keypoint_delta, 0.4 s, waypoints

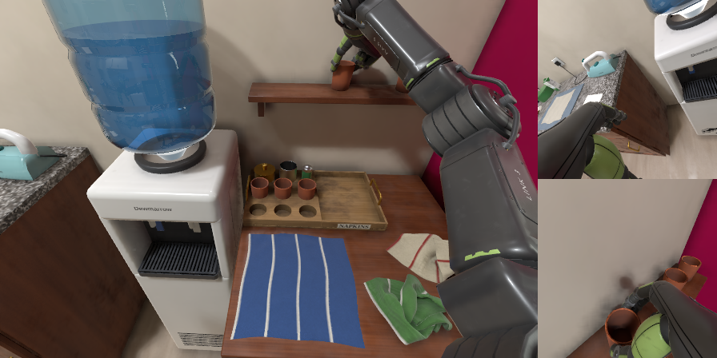R 200 174 700, -23 84 49, 91 0 42, 47, tips 15 14 124, 24 76 125, 7 76 125, -10 41 58, -21 40 53. L -440 299 138, 0 100 0, 47 0 -88, 96, tips 15 12 123, 21 -106 124, 4 -106 125, -13 -107 122, -28 -104 102. Base. Head -28 38. Camera 554, 0 62 79, 100 0 0

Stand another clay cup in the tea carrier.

R499487481509501500479501493t501518498i499491499m500492498r500500499l500501499 L500500500 B500500500 E500500
